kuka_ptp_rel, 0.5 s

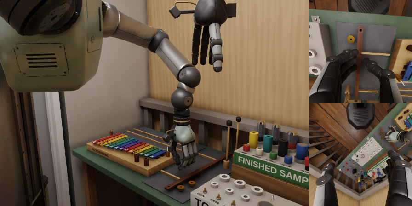R joints 132 18 -105 117 -70 35 100, 410 -34 466, 0 0 -100, 0 100 0, 126, tips 0 -75 145, 23 74 147, 0 74 147, -23 74 147. L joints 70 48 -107 115 -65 -24 104, 375 221 83, -1 -1 -100, -65 76 0, 13, tips 0 16 145, 23 -14 147, 0 -15 147, -23 -14 147. Torso joints 913. Base. Camera 251 -706 531, 3 97 -24, 100 -4 -3

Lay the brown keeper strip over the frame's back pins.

R: PTP_REL {A1 0.01, A2 0.10, A3 -0.02, A4 0.06, A5 0.00, A6 -0.01, A7 -0.04}
L: PTP_REL {A1 -1.23, A2 -1.13, A3 -0.18, A4 -1.93, A5 1.23, A6 -0.51, A7 -1.01}
L: GRIP(13.2)
